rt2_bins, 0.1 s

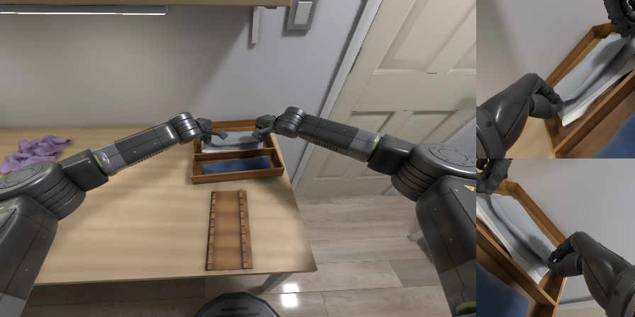R 711 -130 56, 26 2 -97, 90 34 25, 0, tips 15 38 125, 22 50 125, 3 48 126, -13 47 122, -28 49 109. L 698 87 57, 26 2 -97, -95 20 -25, 0, tips 14 -39 124, 21 -47 124, 4 -50 126, -12 -47 122, -28 -49 109. Base. Head -3 36. Camera 170 -5 496, 69 -4 -72, -5 -100 1

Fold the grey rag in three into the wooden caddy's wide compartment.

0 128 128 128 128 128 128 255 128 128 128 128 128 128 128 128 128 128 128 128 128 128 128 128 128 128 128 128 128 255 128 128 128 128 128 128 128 128 128 128 128 128 128 128 128 128 128 128 128 128
